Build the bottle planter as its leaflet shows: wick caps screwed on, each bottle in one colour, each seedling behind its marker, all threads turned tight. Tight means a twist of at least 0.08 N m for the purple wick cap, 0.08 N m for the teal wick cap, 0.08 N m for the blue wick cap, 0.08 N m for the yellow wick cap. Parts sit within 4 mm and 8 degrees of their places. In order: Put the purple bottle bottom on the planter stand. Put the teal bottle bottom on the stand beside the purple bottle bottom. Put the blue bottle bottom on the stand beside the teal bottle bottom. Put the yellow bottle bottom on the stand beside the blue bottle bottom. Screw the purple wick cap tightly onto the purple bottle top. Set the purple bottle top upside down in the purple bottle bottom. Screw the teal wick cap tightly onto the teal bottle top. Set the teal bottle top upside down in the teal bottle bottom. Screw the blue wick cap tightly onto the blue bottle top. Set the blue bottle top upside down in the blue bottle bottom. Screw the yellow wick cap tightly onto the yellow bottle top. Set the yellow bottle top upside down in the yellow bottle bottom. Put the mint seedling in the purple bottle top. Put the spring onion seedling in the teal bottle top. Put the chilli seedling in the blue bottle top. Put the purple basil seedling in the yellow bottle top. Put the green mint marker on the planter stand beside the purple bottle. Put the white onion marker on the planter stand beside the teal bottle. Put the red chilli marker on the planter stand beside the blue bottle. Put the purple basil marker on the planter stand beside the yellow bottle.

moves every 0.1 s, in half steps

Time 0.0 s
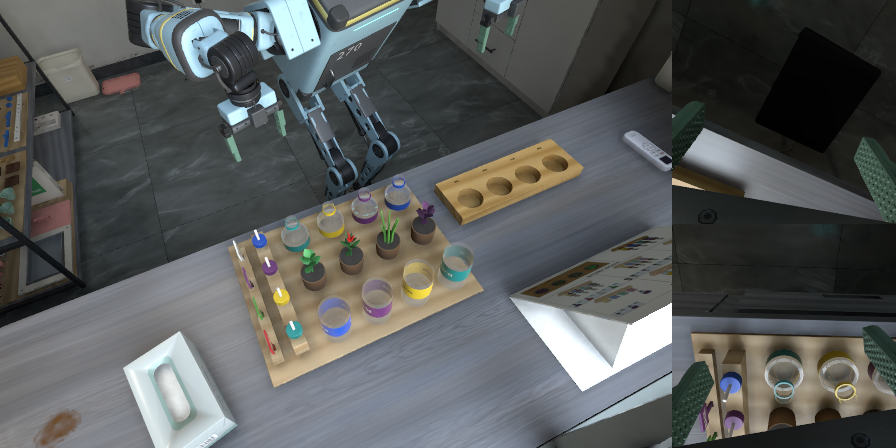C554 R447652416499600500578501562110e391606467 L601658513500600500578500563110e632615582

hold
R500496500 L500496500e503508496
R500484500e496496497 L500484500e506516490
R500470500e496488496 L500470500e507514487
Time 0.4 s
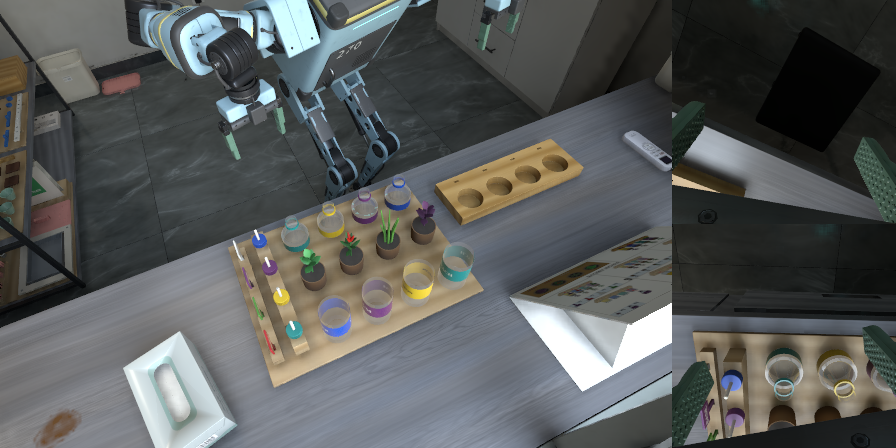C554 R447650416499600500578501562110e391605467 L601655513500600500578500563110e633616581

R500460500e496480496 L500460500e504506487
R498450501499500498500e496474497 L500450500499500498500e503500485
R500454500e496470497 L500452500e501490488
R500458500e498468496 L500458500e498482492
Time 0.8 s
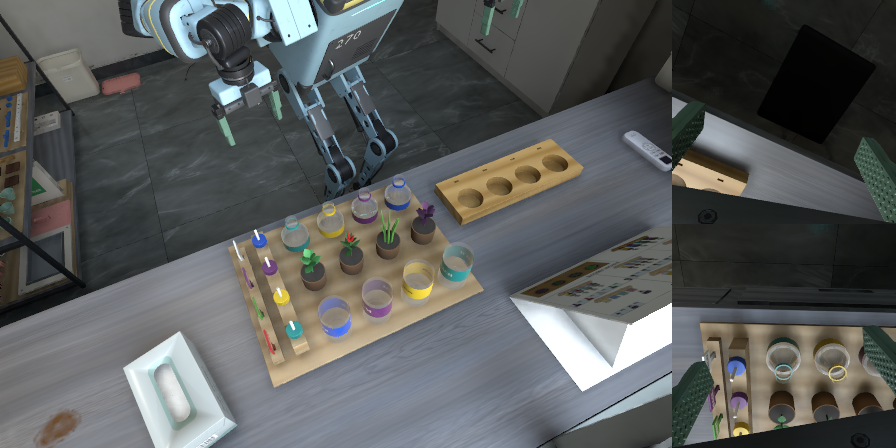C554 R447640416500600499578500562110e390599466 L601645513500600499578500563110e633616578

R500462500e498470496 L500462500e497480495
R500462500e498470496 L500462500e497480495
R500460500e498468496 L500460500e496476496
R500460500e496466497 L498460501e496474497
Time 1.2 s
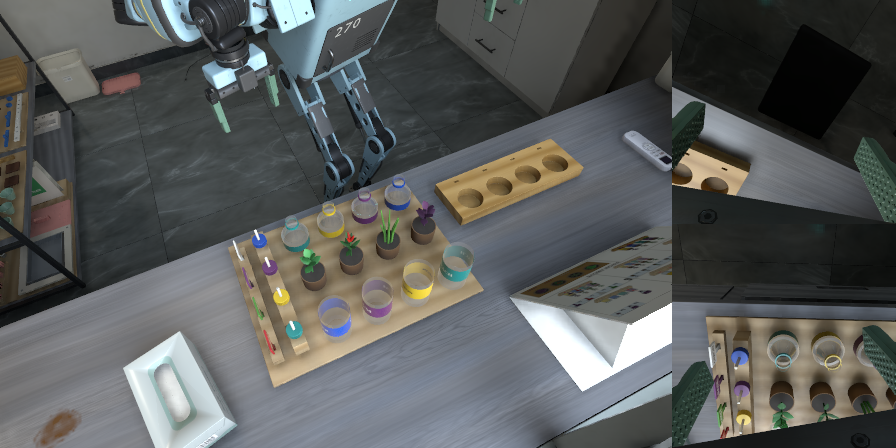C554 R447630416500600499578500562110e390592466 L601636513500600499578500563110e633611577

R498460501e496464497 L498458501e495474498
R498456501498500501500e497460499 L500456500e494472496
R500458500e499462498 L500460500e492474497
R502462499e498464496 L500464500e492476497
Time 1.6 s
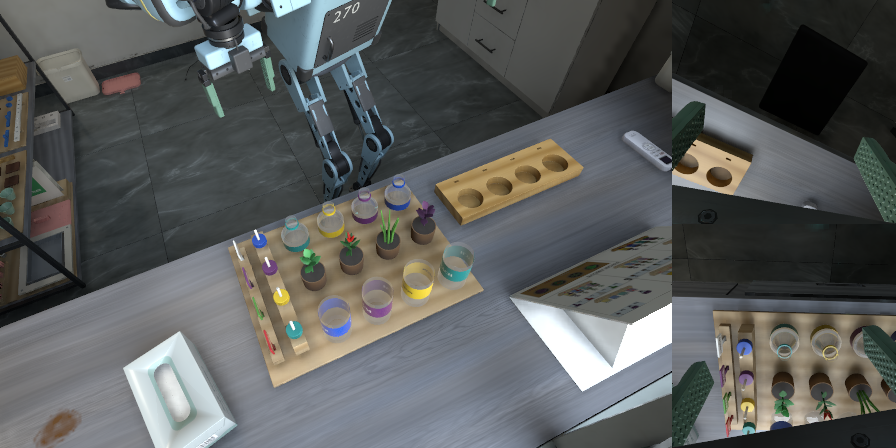C554 R447621416500600498578501562110e389584465 L601626513500600499578500563110e631605576

R500470500e498464496 L501470497e491478500
R499482498503500501500e498468496 L501482497e490486503
R501498497 L502498499501500502500e495504498
Le499506498
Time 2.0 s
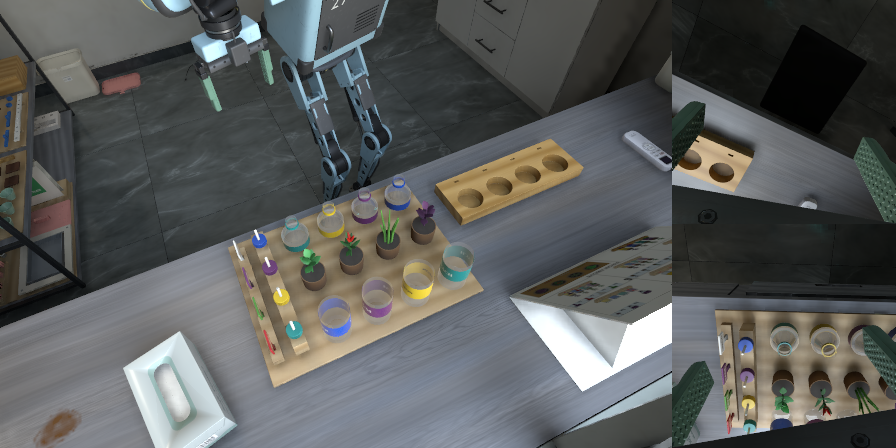C554 R447619415499600500578501562110e389577464 L601624513499600500578500563110e629602576

L500504500
hold
hold
hold
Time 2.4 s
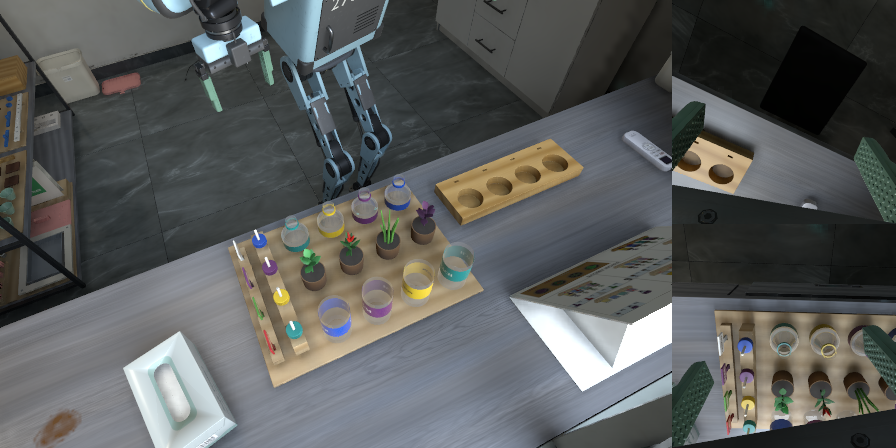C554 R447618416499600500578501562110e389578464 L601624513500600500578500563110e630603576

L500498500 B501498499
B503495498
B505491496
B507487494
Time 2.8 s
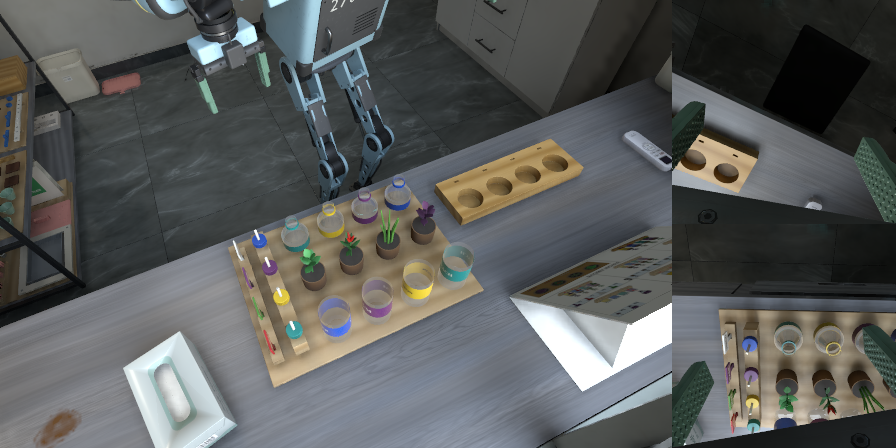C554 R444618413499600499579501562110e388578463 L599624509500600500578501562110e629602573

B509483492
B511479490
B513476489
B515473488
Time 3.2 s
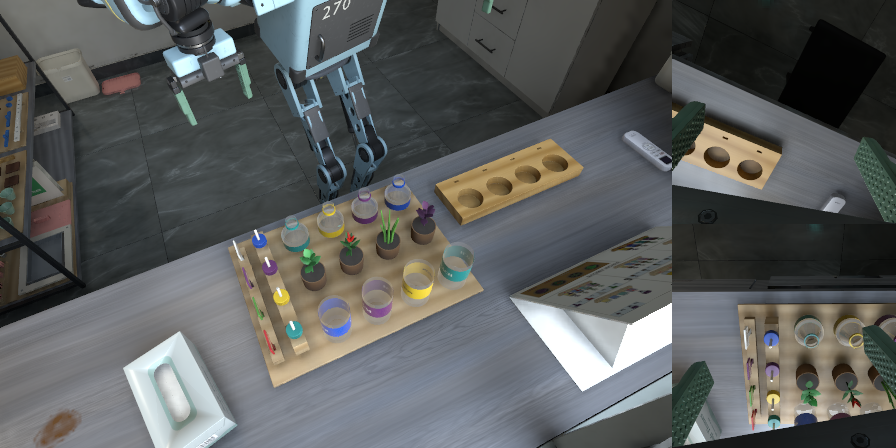C554 R435618405499600500581501559110e381578456 L593624496500600500580500560110e625602560

B516471487
B517468485
R500500500 B518466484
B519465484
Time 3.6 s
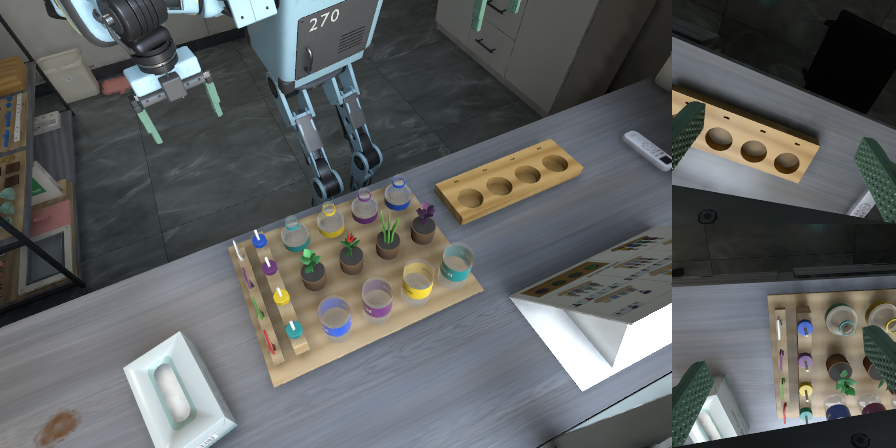C554 R422618392499600500583501555110e370578447 L583624476500600500583500556110e618602539

B519463483
B520462483
B520462483
B520463482
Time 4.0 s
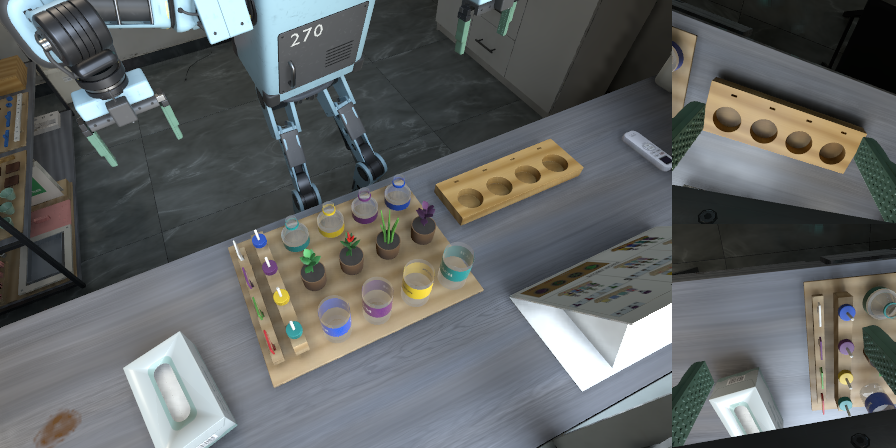C554 R405618379499600500586501551110e356578436 L571624454500600500586500551110e609602515

B520463482
B519464483
B518465484
B518466485
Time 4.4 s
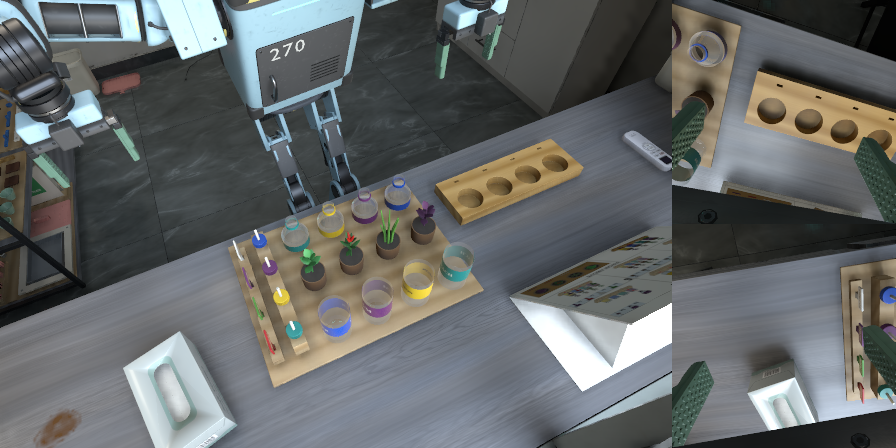C554 R390618368499600500588501547110e342578427 L559624435500600500588500547110e599602492

B517468486
B516471487
B514474488
B512477489
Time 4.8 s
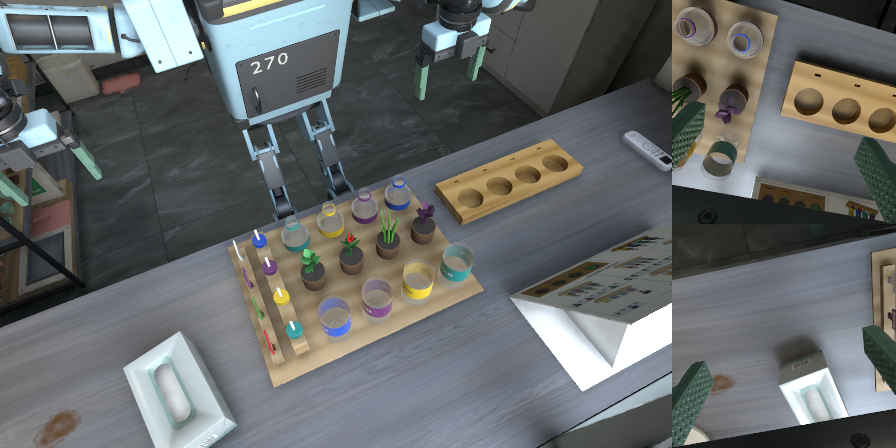C554 R374618358499600500590501543110e330578420 L547624417500600500590500543110e590602474

B510480491
B509484492
B507488494
B505492496
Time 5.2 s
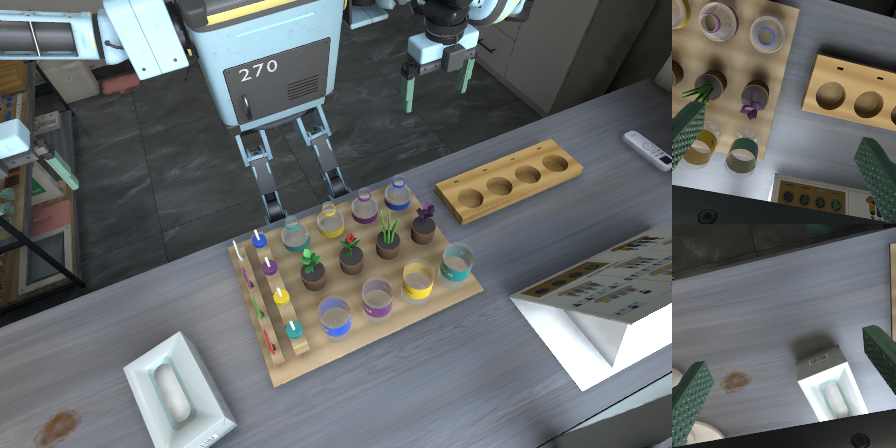C554 R367618354499600500591501541110e324578416 L541624410500600500591500541110e584602464

B502495498
hold
hold
hold
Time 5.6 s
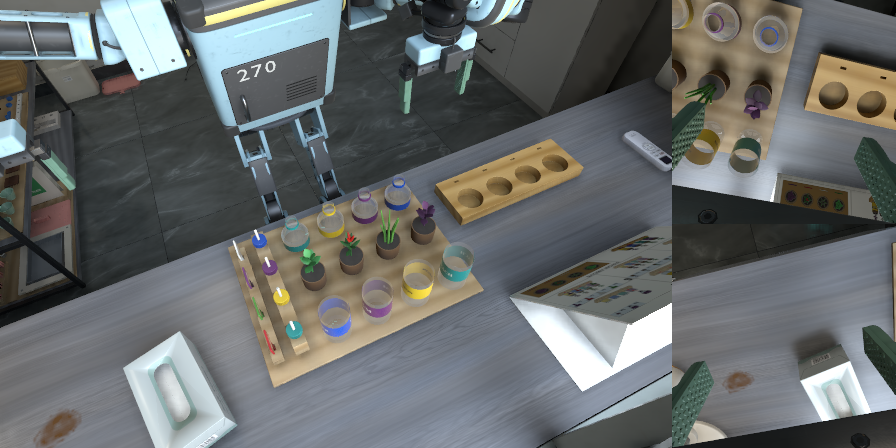C554 R366618354499600500591501541110e322578415 L540624409500600500591500541110e583602462

hold
hold
hold
hold
hold
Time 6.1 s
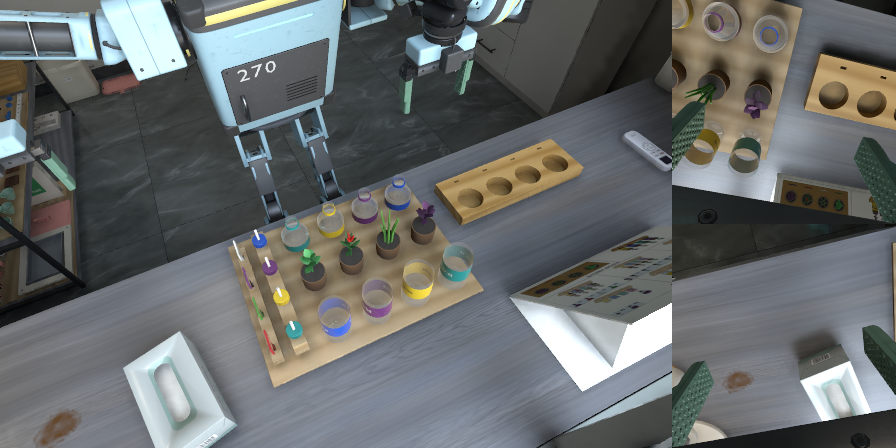C554 R366618354499600500591501541110e322578415 L540624409500600500591500541110e583602463

hold
R499516503502482495460 L477502485494502519464e504496507
R498534505504458491460e487532502 L451504469489504539500e508492516
R504552507503434485460e487536502 L424500456484502562500e508512516
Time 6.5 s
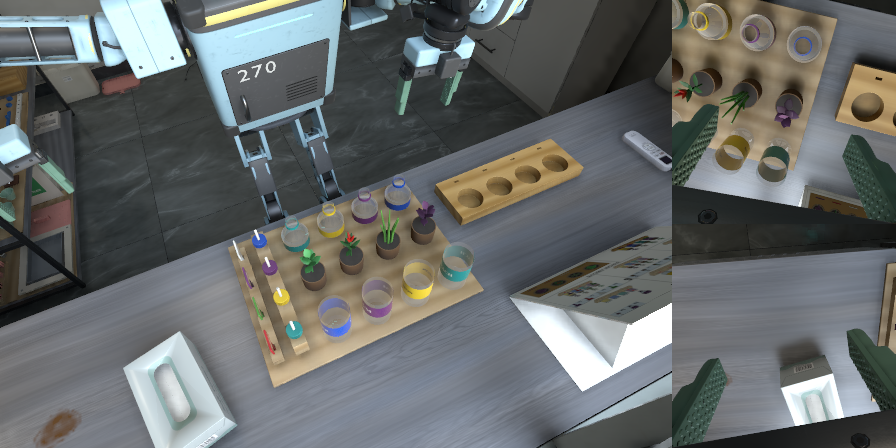C554 R366623354504600502580496559082e321582415 L532624404480598494590521539085e584602464

R513562507503416480467e487550497 L404490443480498580500e505544511
R527568504501406479500 L401480438481492590500e500568504
R537566502496404479500 L408466434484486593500e494578501
R545558500493406481500 L423454432488480591500e488580499
